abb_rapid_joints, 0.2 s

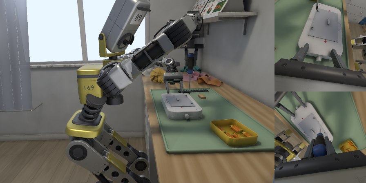R joints 126 11 -94 76 124 -102 0, 413 -8 240, 0 0 -100, 92 -39 0, 29. L joints 108 71 -113 119 136 -50 -63, 372 142 63, 0 -77 -63, -100 0 0, 70. Torso joints 232. Base. Camera 136 -999 383, 1 96 -27, 100 -2 -2
T_ROB_R: MoveAbsJ [126.1,10.8,-93.7,75.5,124.0,-101.7,0.0], vmax, fine, tool0;
T_ROB_R: g_MoveTo 29.0;
T_ROB_L: MoveAbsJ [107.9,70.7,-112.8,118.8,136.2,-49.6,-62.6], vmax, fine, tool0;
T_ROB_L: g_MoveTo 69.9;
Set_torso [232.4];
Set_base [0.0,0.0,0.0];

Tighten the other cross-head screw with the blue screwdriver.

T_ROB_R: MoveAbsJ [123.2,9.0,-89.5,73.7,120.7,-104.1,-24.8], vmax, fine, tool0;
T_ROB_R: g_MoveTo 0.3;
T_ROB_L: MoveAbsJ [107.5,70.4,-113.5,118.9,135.0,-49.3,-62.5], vmax, fine, tool0;
Set_base [-0.2,0.0,0.0];
